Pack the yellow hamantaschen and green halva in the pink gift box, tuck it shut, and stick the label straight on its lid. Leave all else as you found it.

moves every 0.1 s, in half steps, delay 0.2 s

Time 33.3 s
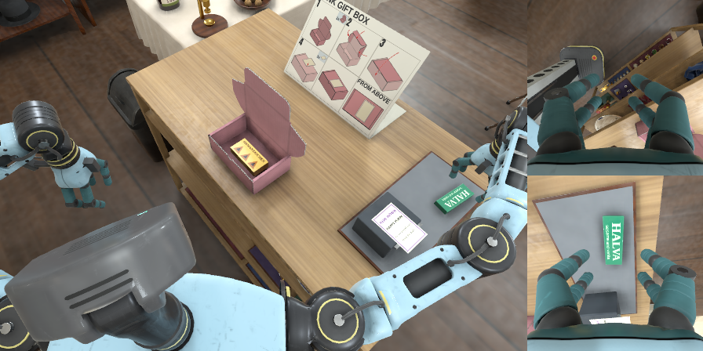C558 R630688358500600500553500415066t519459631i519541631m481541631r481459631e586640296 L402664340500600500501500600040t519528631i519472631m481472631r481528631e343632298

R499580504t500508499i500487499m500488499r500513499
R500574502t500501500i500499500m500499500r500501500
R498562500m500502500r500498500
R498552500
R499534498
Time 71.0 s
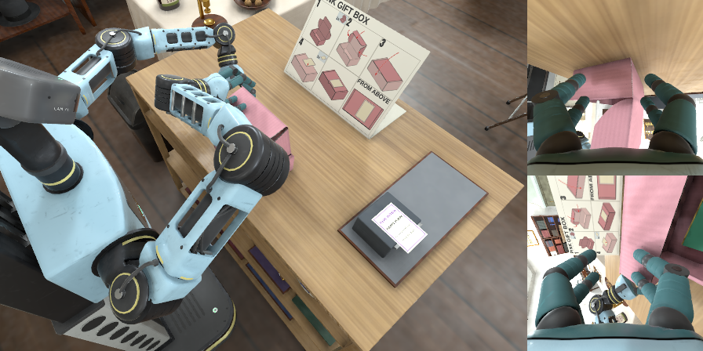C558 R482658411563553557460585464048t519468631i519532631m481532631r481468631e492608321 L476699435519571432597500526077t519547631i519453631m481453631r481547631e396648440

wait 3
L504510484500504500500
L508522475500506500500
L513532466500508500500
R502502499500500502500 L513534466500508500500
R502504499492502508500m500502500 L510528467e516508494
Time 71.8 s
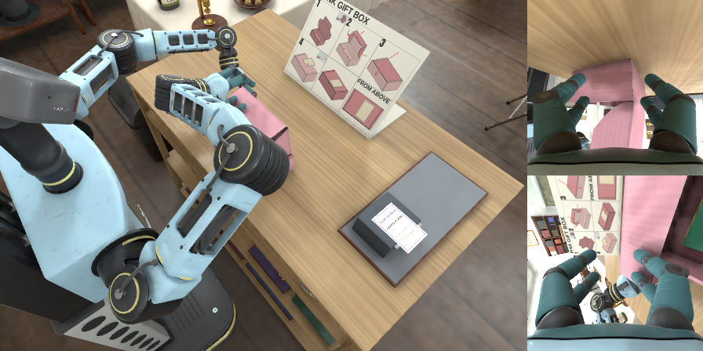C558 R482658411563553557460585464048t519468631i519532631m481532631r481468631e492608321 L477701433517571432597500524077t519547631i519453631m481453631r481547631e397649440

R502508499485504517500 L506520475e509504496
R501514496475506527500i500505500 L502512484e509500498
R501518496468508537500m500503500 L500504490
R499524496462506544500
R497526495459504548500
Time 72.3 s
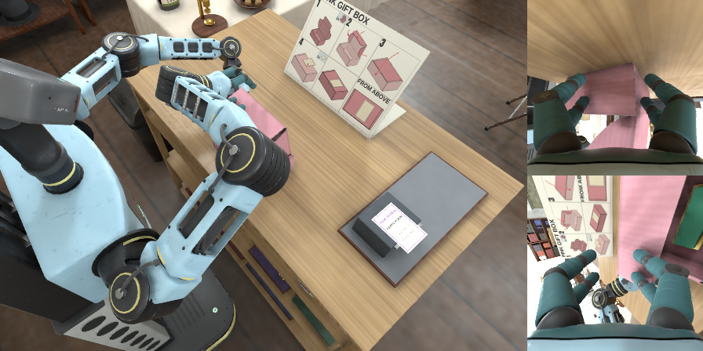C558 R482659411559563550452577459048t519468631i519532631m481532631r481468631e492610321 L478706428515571431598500521077t519547631i519453631m481453631r481547631e400650439

R494528492461502548500
R492528492464500545500
R490528489471500536500i500503501
R488528489479500528500
R490520491487500517500i500501501
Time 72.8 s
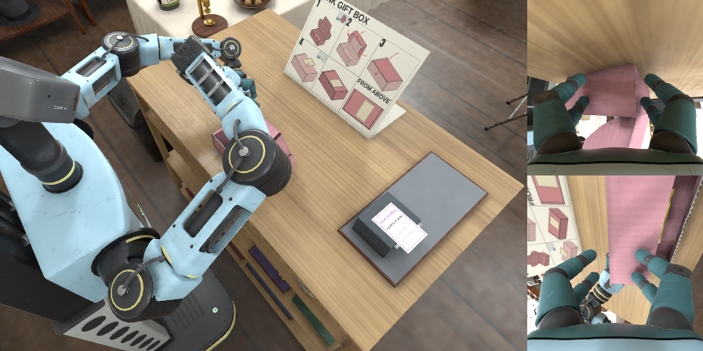C558 R481665409536589529431546444051t519468631i519535631m481532631r481468631e494615324 L478706428515571431598500521077t519547631i519453631m481453631r481547631e400650439

Ri500500501
Ri500499500
R499504498i500499500m500499500
Ri500499500m500498500
R500502498
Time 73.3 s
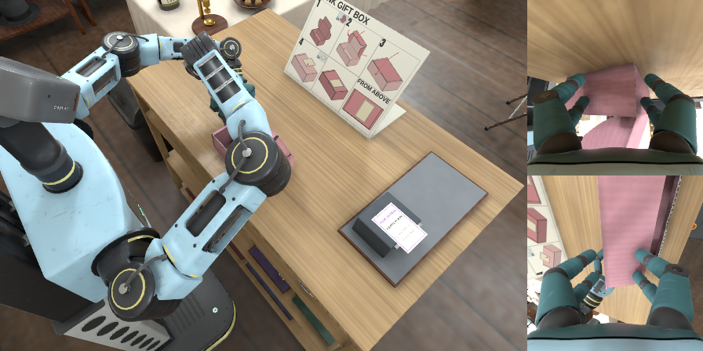C558 R479668408527594522427535441050t519468631i519534631m481534631r481468631e494618325 L478706428515571431598500521077t519547631i519453631m481453631r481547631e400650439

R500504498i500499500
R494518492497498503500
R487536486494498507500
R482552483497498503500
R478560480503500497500
R478562480511500490500
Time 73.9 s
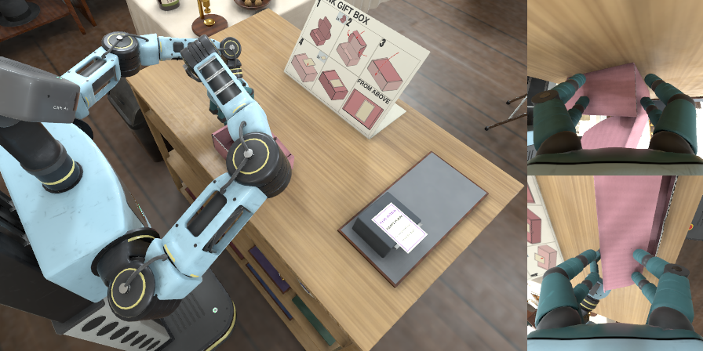C558 R478671407526594520427533440048t519468631i519531631m481532631r481468631e495619325 L478706428515571431598500521077t519547631i519453631m481453631r481547631e400650439

R480562483514500485500
R483560484515500483500
R487556486515498483500
R488550489
R490544489506500493500m500499500
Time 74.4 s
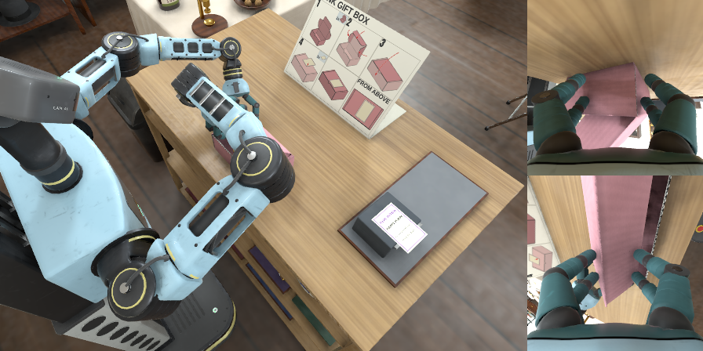C558 R474682404533591527430543443048t519468631i519532631m481533631r481467631e496621325 L478706428515571431598500521077t519547631i519453631m481453631r481547631e400650439

R485536486500500498500r500501500
R478528480497500503500
R473520475491500510500t500501500i500498500 Lr500500501
R471518474488500516500t500504499i500494499m500494499r500506499
R477522478483500520500t500508499i500491499m500492499r500511499
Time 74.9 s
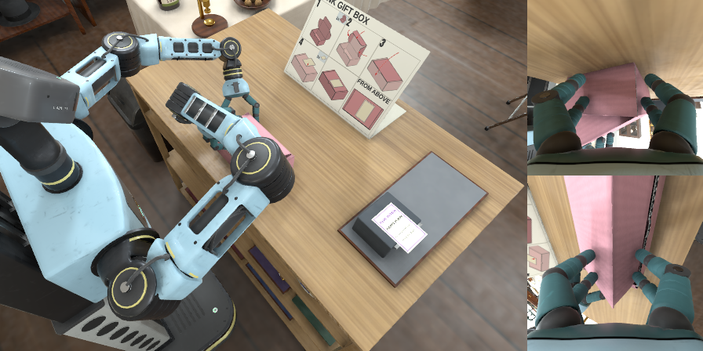C558 R471690402536589529432546444052t519466631i519534631m481534631r481466631e496623326 L478706428515571431598500521077t519547631i519453631m481453631r481547631e400650439

R483530484482500524500t500507499m500492499
R492538492482500522500t500506500i500493499m500492499r500509499
R497540495485500519500t500506500i500493499m500492499r500509499
R500534498t500506499i500495499r500509498
Rt500506499
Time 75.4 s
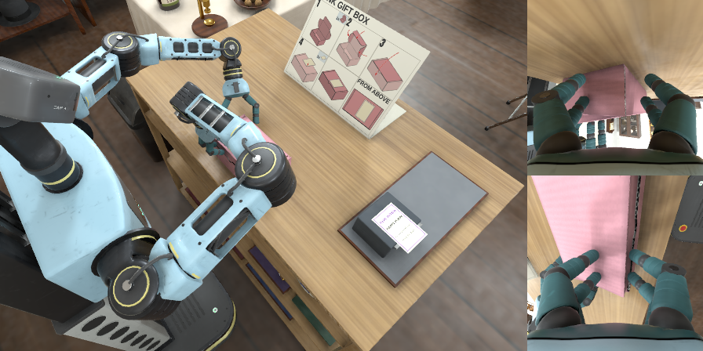C558 R467695398524595519426530439037t519471631i519524630m481524629r481471631e497627326 L478706428515571431598500521077t519547631i519453631m481453631r481547632e400650439

Ri500500501r500506499 L502502500
Rt500501500i500503501m500505503r500502500
Ri500504502m500507504r500500501
Rt500500501i500504502r500499501 Lm500501499
R508518502498502500500
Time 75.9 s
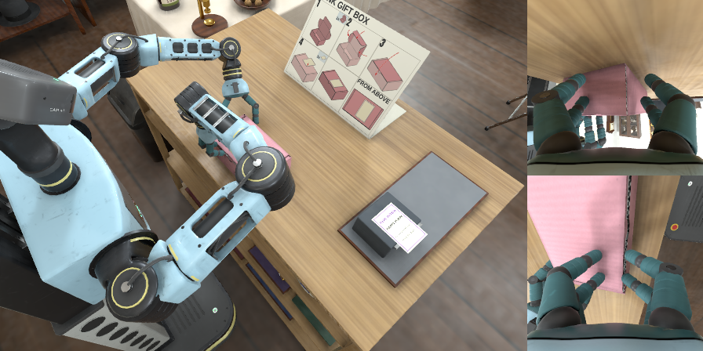C558 R466696398519597517425525438030t519475630i519521629m481517626r481477630e498630326 L478706427515571431598500521077t519547631i519453631m481453631r481547632e400650439

R507516504495500503500t500494501i500507501m500513505r500493501
R507514504490500508500 Lm500501500
R507512504484500515500
R506508501478500521500t500497500 Lm500500501
R504506501478500523500r500498500
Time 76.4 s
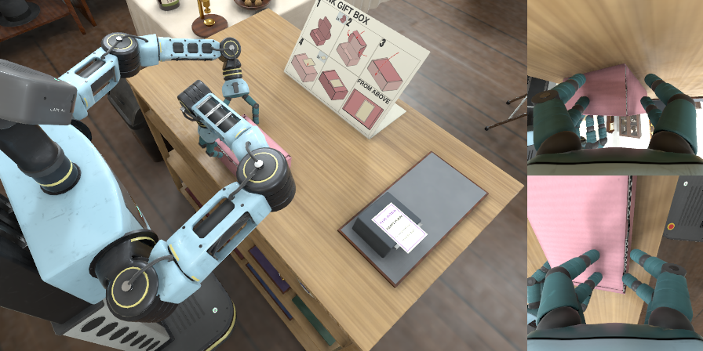C558 R467696398515598514425521437041t519471631i519529631m481518626r481472631e498630326 L478706427515571431598500521077t519547631i519453631m481453630r481547632e400650439

R502502500480500524500t500504500i500495500m500503503r500505500
R502502499483498520500t500498501i500501500m500504501r500498501
R500502498485498517500
Rr500498500
R499506496494500507500
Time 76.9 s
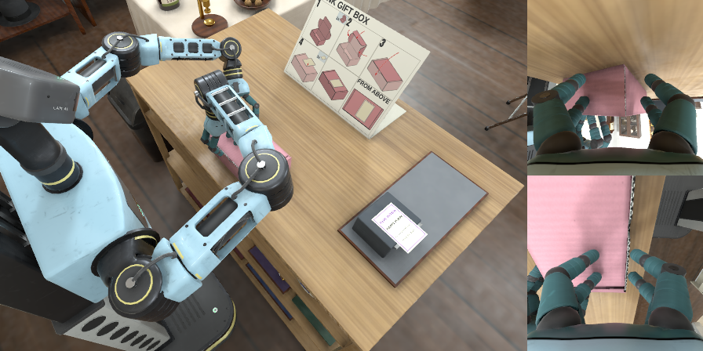C558 R467696398501600501423501436041t519471631i519528631m481528631r481471631e498634328 L478706428515571431598500521077t519547631i519453631m481453631r481547632e400650439

Rt500498500
hold
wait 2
R500484498 L498492500
R503458495 L498484501
R514426485504494501500 L497474503
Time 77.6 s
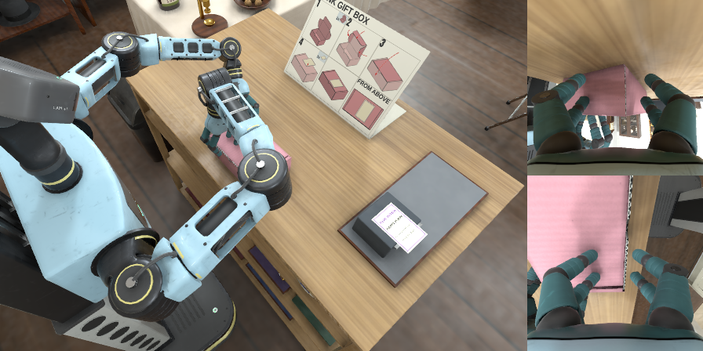C558 R467696398498600498423497436045t519470630i519531631m481531631r481469630e497635328 L478706428515571431598500521077t519547631i519453631m481453631r481547632e400650439

R531410466511488499500t500499500i500502500m500501500r500499500 L495466503
R556426442519480497500 L493458504
R579452421526472494500i500501500 L495454505504500501500
R595476406531466493500m500501500 L494448507509498504500
R601488401532464494500e569508338 L495444505515496506500
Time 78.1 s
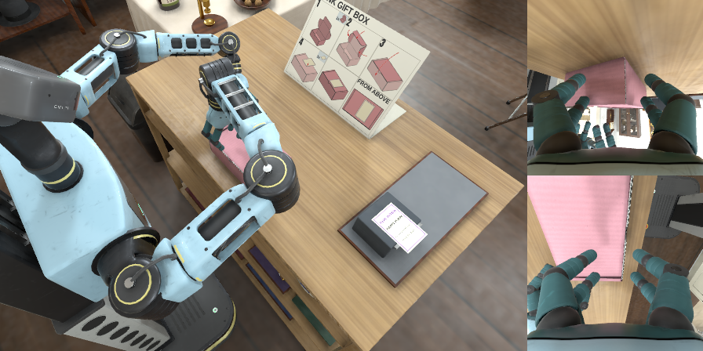C558 R471684395498600503427500432047t519468631i519532631m481531631r481469631e502629322 L477702429515571431598500521077t519547631i519453631m481453631r481547632e398648440

R604494398532462494500 L495444503521492507500
R602494397535462492500 L494446501524490510500
R602496397535462492500 L496450499526490511500
R604496398535462492500 L496452499528490511500
R605498398533462492500 L496456499530490512500
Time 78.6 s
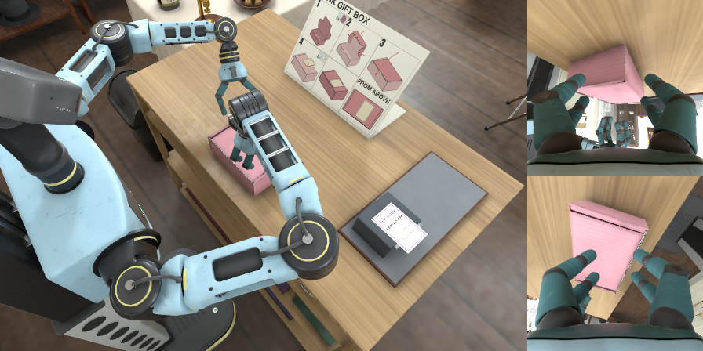C558 R491681377499597525446520419048t519468631i519532631m481532631r481468631e515631290 L477691430515578439597501525077t519547631i519453631m481453631r481547632e395642441

R605498398533464492500 L496456499530490512500e501452494
R603498400533464492500 L496456499530490512500
R603496400533464492500 L496458499528490511500
R603496400533462492500 L497458497528490511500
R605496400535462492500 L497458497529490509500
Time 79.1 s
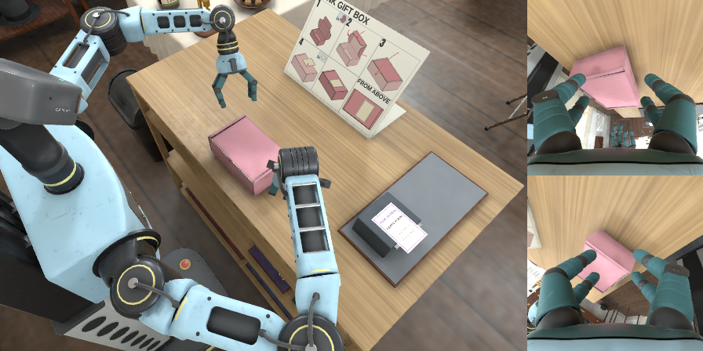C558 R511680358494588547469543415048t519468631i519532631m481532631r481468631e512639256 L476683431512590457595503532077t519547631i519453631m481453631r481547632e394633440

R605498400535462492500 L499458498531490510500
R604496402535464490500 L499458498531490510500
R604496402535464490500 L497460497528490511500
R604496402535464490500 L497462497526490511500
R604496404535462490500 L497466497522492510500
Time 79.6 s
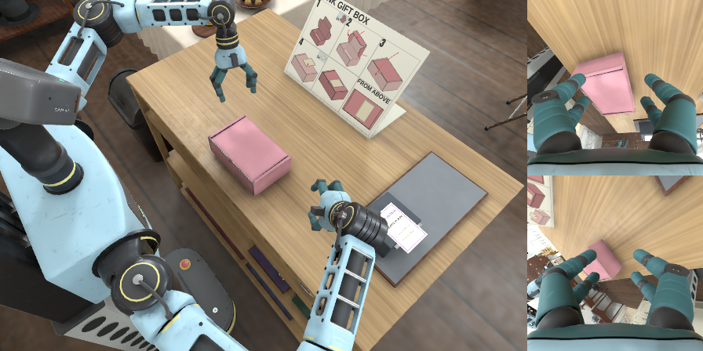C558 R532679338483576563492563423048t519468631i519532631m481532631r481468631e502643238 L476675431508597477592502539077t519547631i519453631m481453631r481547632e395625438

R602498404535462492500 L497470497521492507500
R597498409535464492500 L499474498519494507500
R590496417532466494500e546508571 L496478499515494506500
R573498431526472494500 L496482499513496505500
R556496450520478495500 L496486499509496504500
